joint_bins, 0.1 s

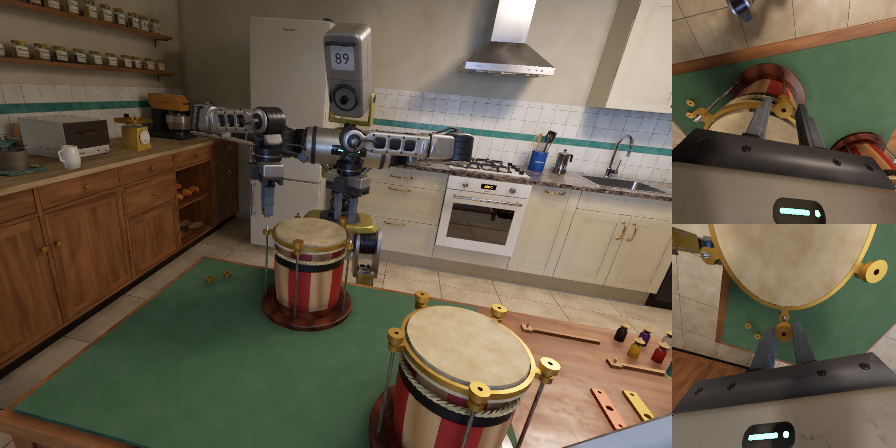R joints 109 44 -96 93 104 -96 -64, 467 -209 280, 0 0 -100, 92 39 0, 23. L joints 103 14 -90 98 103 -91 -131, 384 -12 244, 0 0 -100, 58 81 0, 34. Torso joints 475. Base. Camera 1296 -74 572, -93 4 -36, 1 100 8

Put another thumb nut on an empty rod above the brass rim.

128 128 128 128 128 128 127 2 129 129 127 129 129 129 165 80 128 128 128 128
